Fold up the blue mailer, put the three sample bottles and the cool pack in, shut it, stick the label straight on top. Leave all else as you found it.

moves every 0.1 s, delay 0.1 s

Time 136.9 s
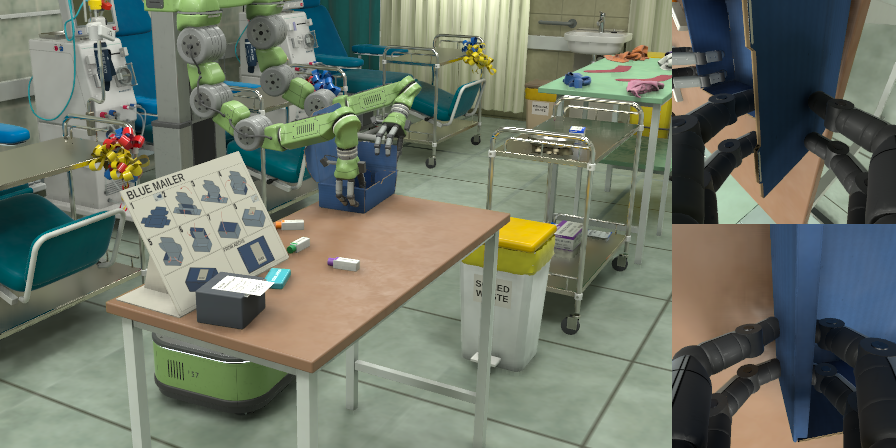C518 R513686863509598516543482588003t518492643i518511641m482511642r482492643e440639887 L540664918470574440534568566034t518525646i518476647m482476647r482525647e488635980

L492488480493500507500r500498499
L492494480492500506500
L489503479493500502500r500493499
L487514476496501500500t500495499i500506498m500507498r500492499
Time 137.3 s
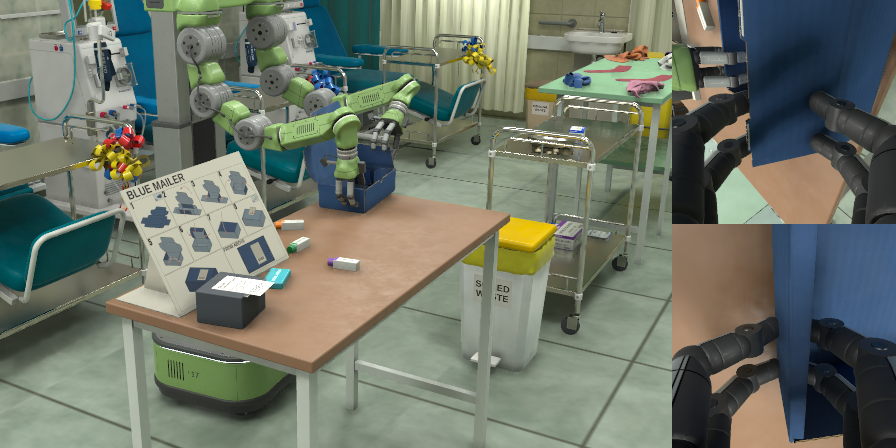C518 R513686863509598516543482588003t518492643i518511641m482510641r482491643e440639887 L537659911466569436529573562035t518527646i518475647m482475647r482531646e489634978

L487519477499501499500t500486497i500517494m500518494r500480496
L494503490496500503500t500475492i500530487m500531486r500465489
L503485508492500508500t500466488i500538480m500540479r500454482
L512482525491500507500m500534481r500454482
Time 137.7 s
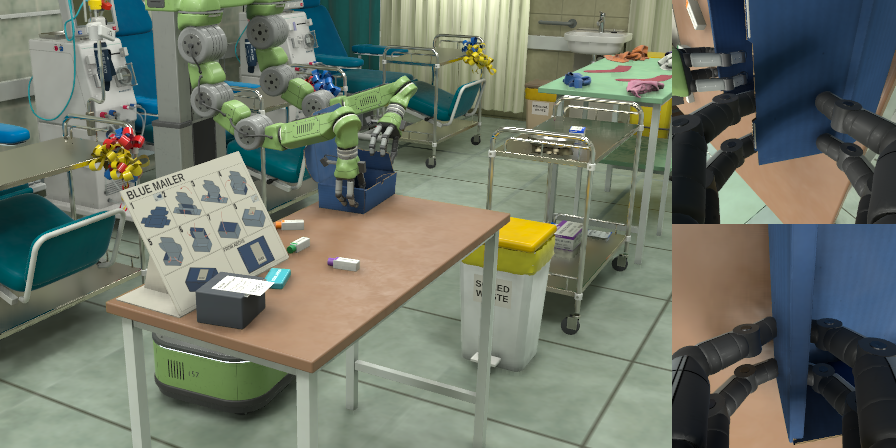C518 R513686863509598515544483588003t518491643i518510641m482509641r482490643e440639887 L536661909468571437531571564032t518530646i518482645m482481645r482534646e487635977

L518489538t500476491i500522489m500521489r500466487
Ri500472484m500471483 L521498545495500501500t500488495i500509497m500508497r500482494
L524503549497500498500t500495498i500494505m500495504r500495499
Re498503502 L524508549t500498499i500488507m500490506r500501501e514497519
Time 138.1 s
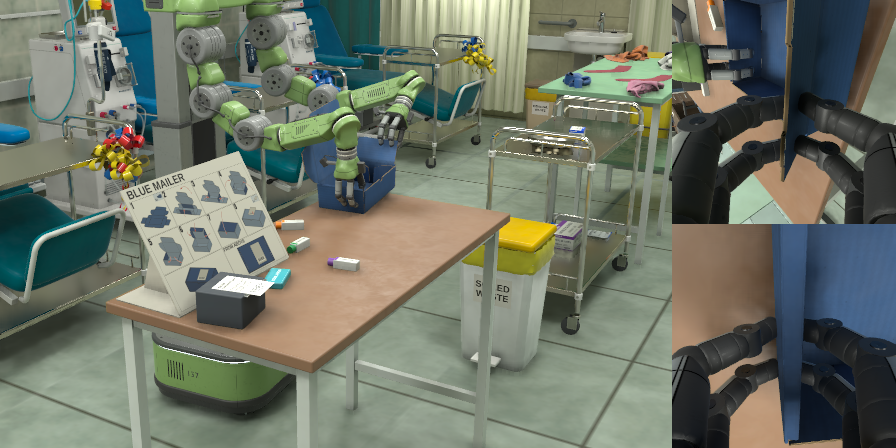C518 R513686862509598516544482588003t518491643i518510641m482509641r482490643e439639887 L542656922465565433528576559002t518516644i518499637m482498637r482515642e492631983

L523514547500501499500t500501500i500487507m500488506r500504501
L522522544502501499500t500505502i500490504m500490504r500502502
L519528537t500508504i500488504m500487504r500508504
L512530524t500508503i500489503m500488503r500508503
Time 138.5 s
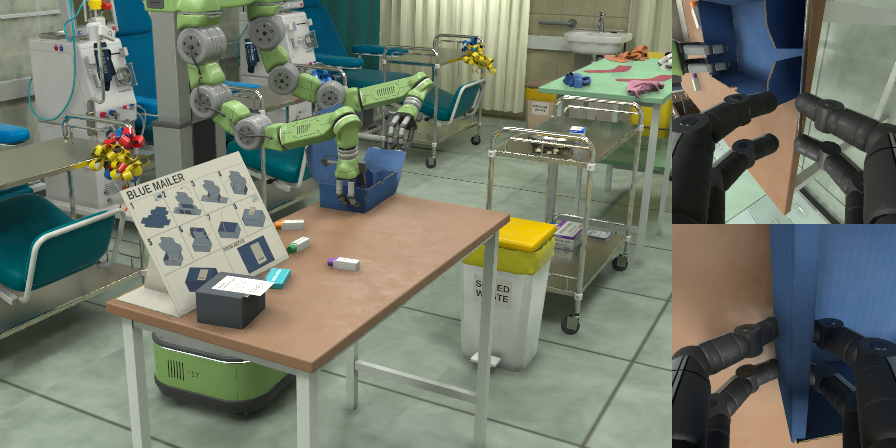C518 R513686864509598516543481588003t518491643i518511641m482510642r482491643e440638887 L553662943466566433530575558014t518516644i518486644m482487644r482517644e498629991

L505530510i500492502m500491502
L496526493500499500500
L489520479499499500500
L484509468498500500500
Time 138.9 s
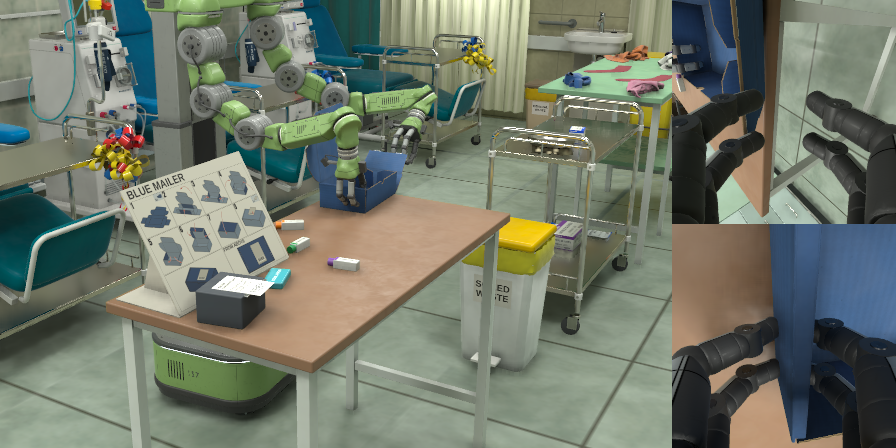C518 R513686864509598516543482588003t518492643i518511641m482510642r482491643e440638887 L555674948465565433530576558031t518524647i518477647m482476647r482524647e500632993

L481500462498500501500
L481495461
L481496462498500501500
L482497463498500501500
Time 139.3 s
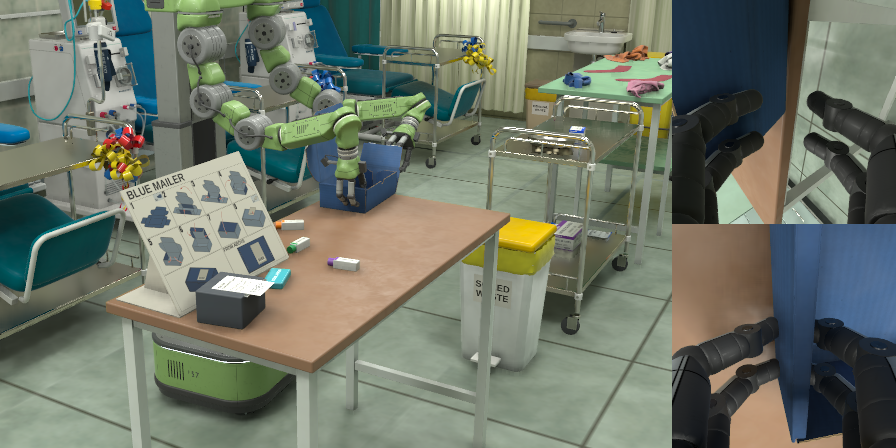C518 R513686864509598516543481588003t518492643i518511641m482510642r482491643e440638887 L548675933465564431529577557032t518524647i518476647m482476647r482525647e494637988

L483497465498500501500
L485498471
L489499478i500498500
L492502485m500494502
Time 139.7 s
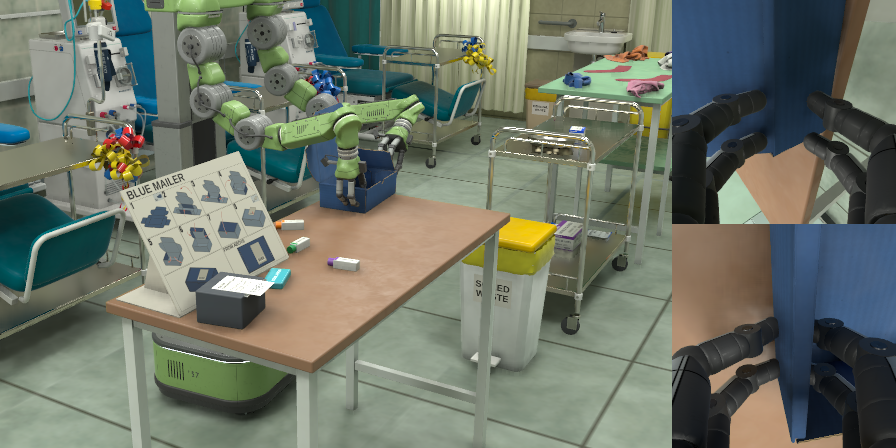C518 R513686864509598516543482588003t518492643i518511641m482510642r482491643e440638887 L541674920465562430528579555027t518524647i518481645m482481645r482525647e489639983

L496503492i500493502m500493502
Li500494502
Li500496501m500496501
Lm500498500
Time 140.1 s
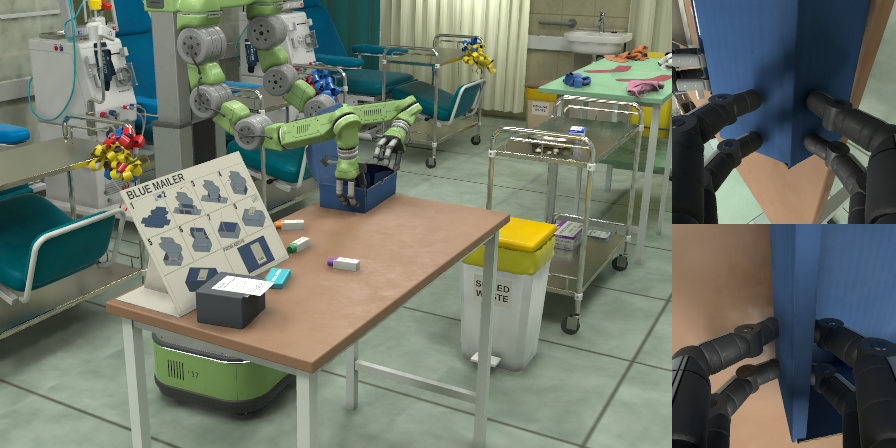C518 R513686864510598516543481588003t518492643i518511641m482510642r482491643e440638887 L539674916464561430528579555033t518524647i518475647m482474647r482525647e488640982

Lm500501500r500499500
L499501498503500499500m500502499
L500502496513500494500i500500501m500503499
L500502494524501488500t500501499
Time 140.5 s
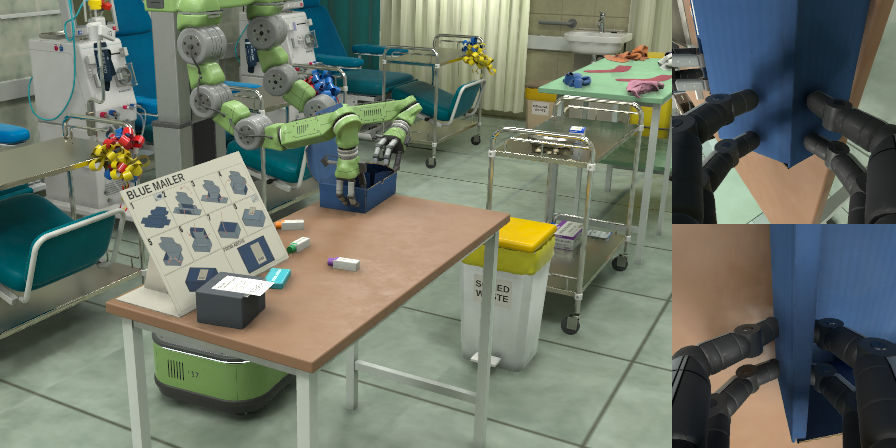C518 R513686864509598516543481588003t518492643i518511641m482510642r482491643e440638887 L539674916465563430529578556035t518524647i518473647m482473647r482525647e488640982

L500504493530501485500i500501500m500503500
L500507494530500485500i500502499m500503500
L500512496525500488500
L500517498518500491500t500500501i500502500
